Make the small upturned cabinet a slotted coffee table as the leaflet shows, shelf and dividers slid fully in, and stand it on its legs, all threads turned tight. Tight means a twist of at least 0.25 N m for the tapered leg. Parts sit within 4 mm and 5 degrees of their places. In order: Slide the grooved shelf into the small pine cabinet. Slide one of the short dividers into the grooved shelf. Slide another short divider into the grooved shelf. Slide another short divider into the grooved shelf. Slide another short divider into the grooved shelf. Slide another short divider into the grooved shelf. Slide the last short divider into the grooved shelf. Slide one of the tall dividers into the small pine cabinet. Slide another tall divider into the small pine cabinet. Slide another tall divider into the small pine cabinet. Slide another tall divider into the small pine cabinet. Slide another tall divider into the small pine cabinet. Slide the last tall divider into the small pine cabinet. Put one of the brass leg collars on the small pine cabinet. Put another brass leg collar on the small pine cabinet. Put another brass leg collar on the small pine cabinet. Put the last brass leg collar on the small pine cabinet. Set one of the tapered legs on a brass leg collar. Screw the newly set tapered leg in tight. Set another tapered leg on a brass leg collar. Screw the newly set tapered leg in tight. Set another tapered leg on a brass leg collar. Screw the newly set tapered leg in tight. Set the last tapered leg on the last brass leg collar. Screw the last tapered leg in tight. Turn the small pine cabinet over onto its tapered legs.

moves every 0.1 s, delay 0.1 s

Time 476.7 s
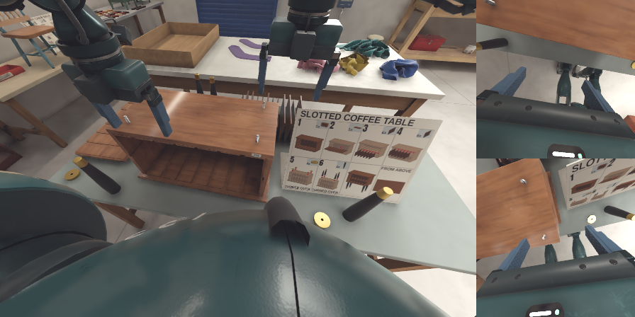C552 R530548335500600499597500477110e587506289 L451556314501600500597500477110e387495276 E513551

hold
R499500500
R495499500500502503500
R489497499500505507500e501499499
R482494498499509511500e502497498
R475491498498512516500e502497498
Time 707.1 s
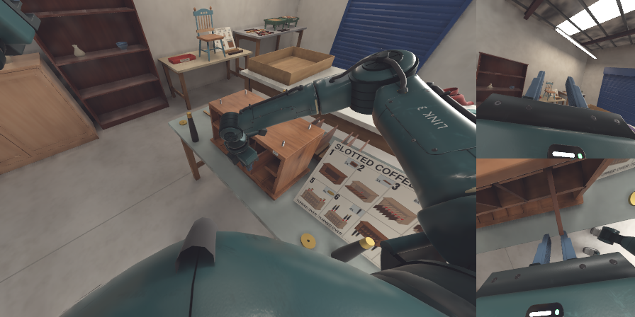C547 R512615348522596518563500422020e566529322 L414492340492454588600500509042e369544242 E489547

R524500518e517497497
R521500516e514496497
R516499513
R509500507
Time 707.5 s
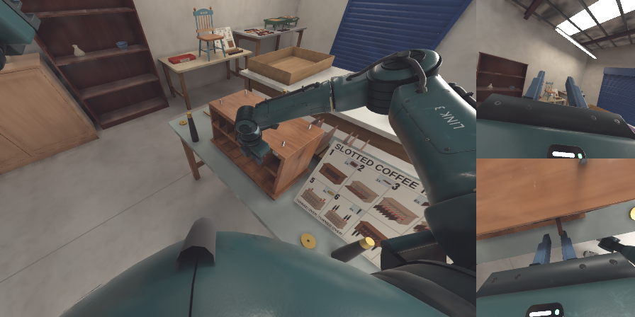C547 R522615355522596519563501422020e572529321 L414492340492454588600500509042e369544242 E489547

hold
hold
R500500500
R501500500
R502500502
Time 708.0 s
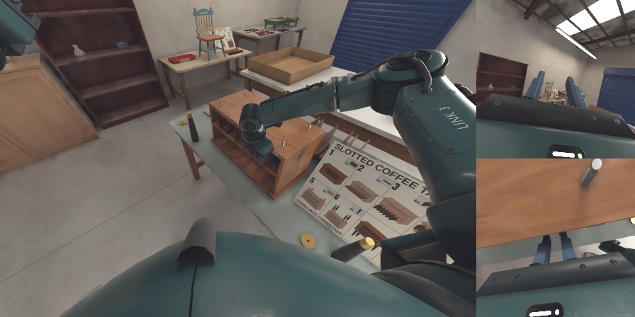C547 R523615356522596519563501422020e573529320 L414492340492454588600500509042e369544242 E489547

R504500503
R504500504
R504500504
R505500503
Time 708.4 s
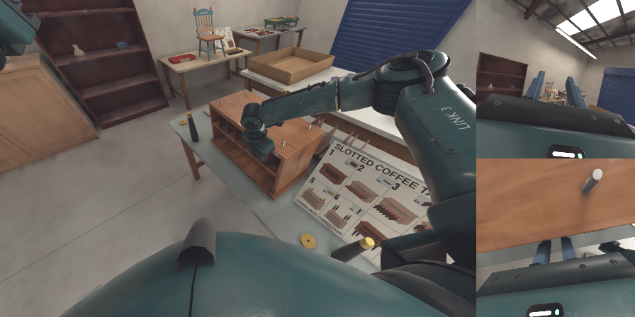C547 R524615358522596519563501422020e574529320 L414492340492454588600500509042e369544242 E489547

R506500504
R500500500500500500500
hold
hold
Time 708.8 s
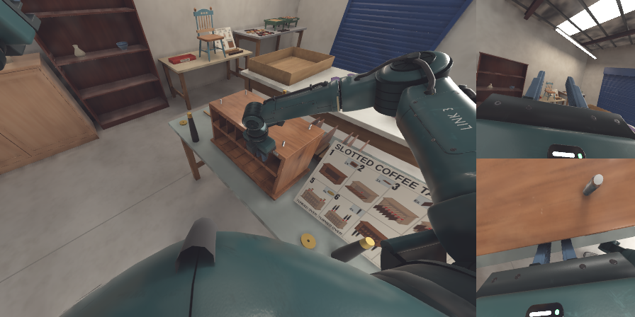C547 R525615357521596518563501422020e575529320 L414492340492454588600500509042e369544242 E489547

hold
hold
hold
R491498493501500499500
R483492486501500499496
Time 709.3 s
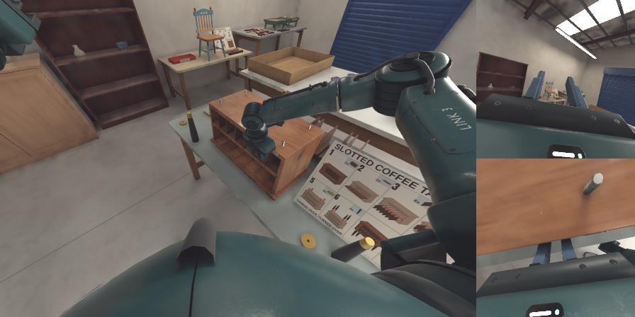C547 R523614356522596519563501422020e573529320 L414492340492454588600500509042e369544242 E489547

R482476486500500500500
R488459491
R497450496e504472494
R506449500
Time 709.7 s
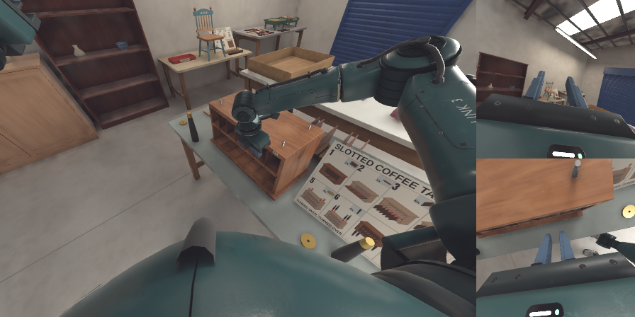C547 R518599352522596519563501422016e573521319 L414492340492454588600500509042e369544242 E489547

R520455505500500499500
R535466508
R546481511501500499500
R551493512501500498500e536498484
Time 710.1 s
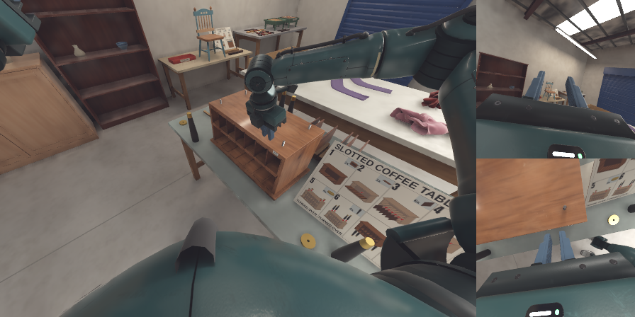C547 R532584355523595520563501422016e585514314 L414492340492454588600500509042e369544242 E489547

R554498513501500498500e534500483
R554499514501500498500e534503482
R554500513501500498500e533506481
R554500513501500498500e530507481
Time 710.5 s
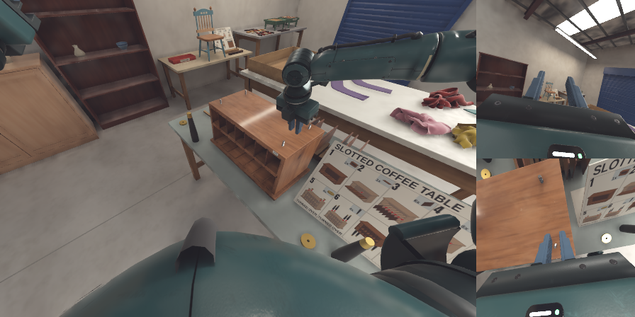C547 R555583361525594521563501423016e600516306 L414492340492454588600500509042e369544242 E489547

R553499513501500498500e527508481
R553499513e524507481
R553500513501500499500e522507481
R554499514502499498500e519508483
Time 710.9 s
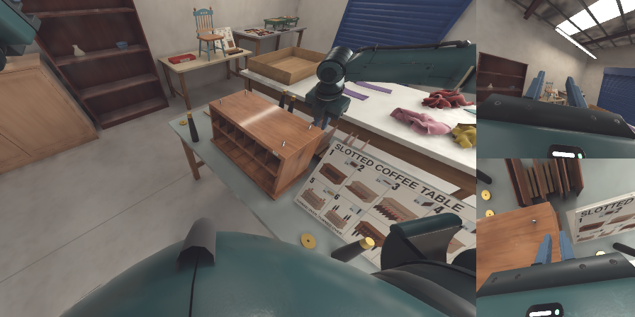C547 R579583367527594523564501423016e611519297 L414492340492454588600500509042e369544242 E489547

R553500513e516509485
R553501513501500498500e514509486
R553504513502500498500e512512489
R551510513e510515491
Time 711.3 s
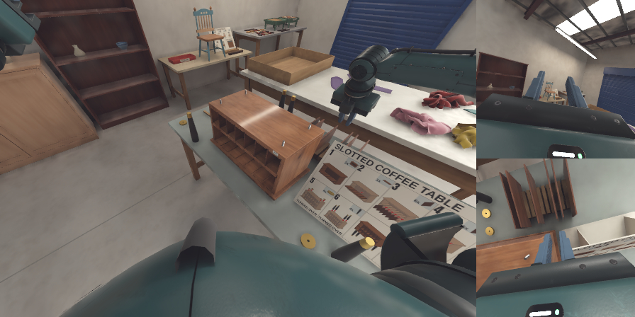C547 R602584373529592525564501423016e617523291 L414492340492454588600500509042e369544242 E489547

R550518512501500499500e506513495
R547524512501500499500
R542530511502500498500
R538537510
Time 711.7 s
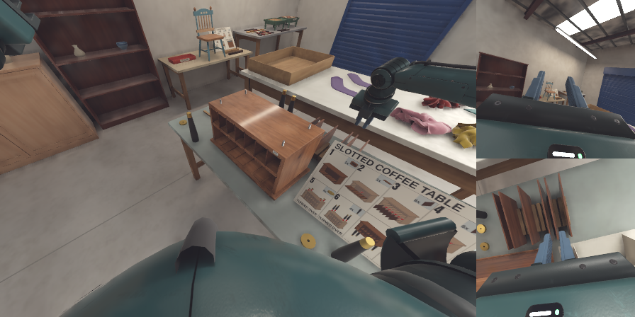C547 R623593378531591527564501423016e619529291 L414492340492454588600500509042e369544242 E489547

R533542509
R529545508501499499500
R526545508e489517514
R524542507e486519515
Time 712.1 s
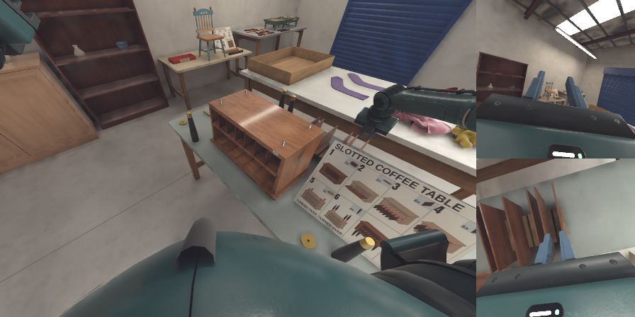C547 R637612381532591527565500424016e616536296 L414492340492454588600500509042e369544242 E489547

R518532506502500500500e489518512
R511522504
R505511503
R501504501
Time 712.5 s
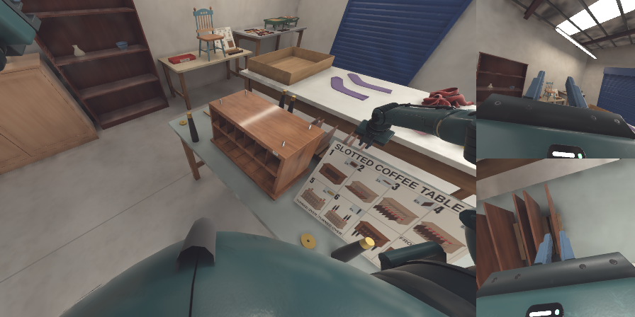C547 R643623382532590529565501424016e612543299 L414492340492454588600500509042e369544242 E489547

hold
hold
hold
R500506501
R500512501499499500500
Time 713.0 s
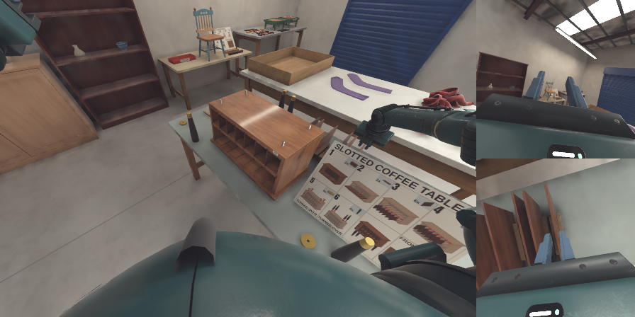C547 R643623383532590529565501424016e611543300 L414492340492454588600500509042e369544242 E489547

R499515501
R499514501
R500514500
R500513500500500501500
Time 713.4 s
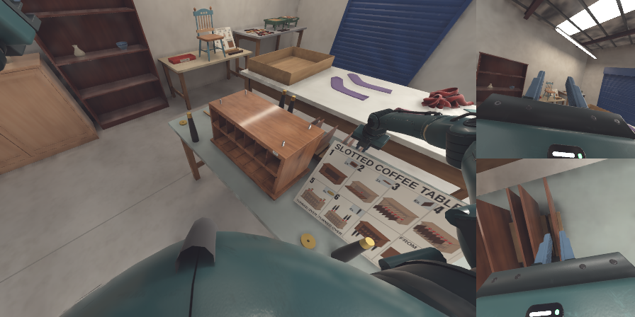C547 R643629383532590528565501424016e609548302 L414492340492454588600500509042e369544242 E489547

R499513500
R500513500
R500512500
R499509501
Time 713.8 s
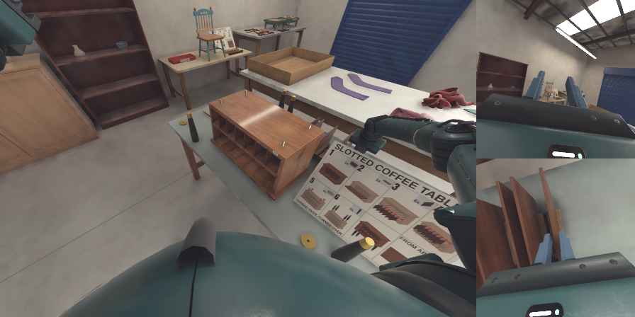C547 R643635383531591528565501424016e606552303 L414492340492454588600500509042e369544242 E489547

R500505500
hold
hold
R500500500500500500484
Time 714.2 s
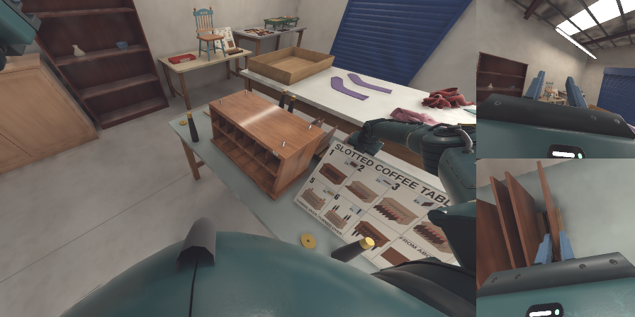C547 R643637383531591528565501424016e605553304 L414492340492454588600500509042e369544242 E489547

hold
hold
hold
hold
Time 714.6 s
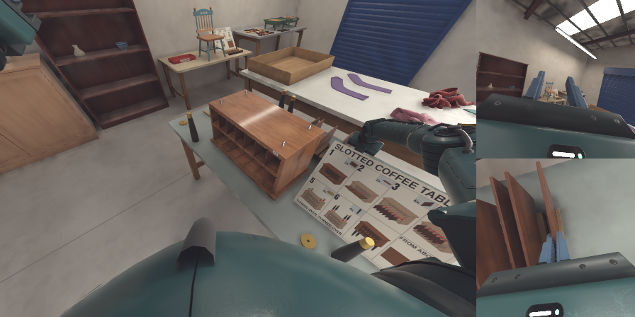C547 R643637383531591528565501424005e605553304 L414492340492454588600500509042e369544242 E489547

hold
hold
hold
R499500501
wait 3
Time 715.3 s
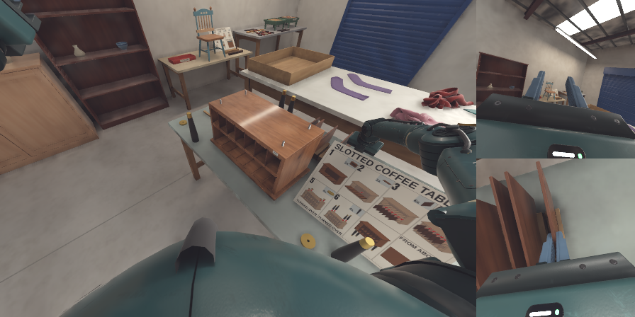C547 R643637383532591528565501424005e605553304 L414492340492454588600500509042e369544242 E489547

R499490500
R499479500
R500470500
R500466500e514476492
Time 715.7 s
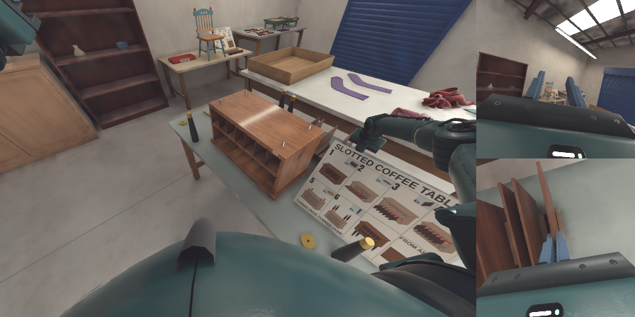C547 R643629383532591528565501424005e609548302 L414492340492454588600500509042e369544242 E489547

R501459500e514474489
R502452499e514474488
R501450499e511476488
R501453499e508479491
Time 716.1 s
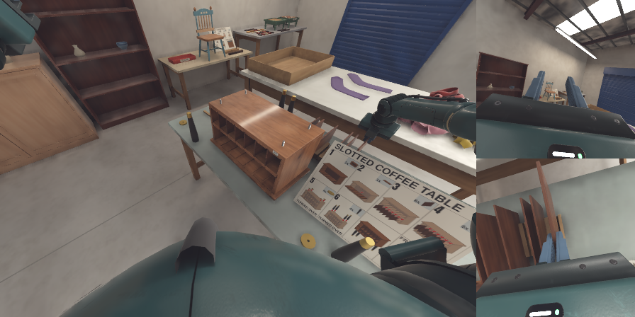C547 R643609383531591529565502424005e615537297 L414492340492454588600500509042e369544242 E489547

R500464500500500499500e506487493
R500476500e503491497
R500488500e501495499
hold
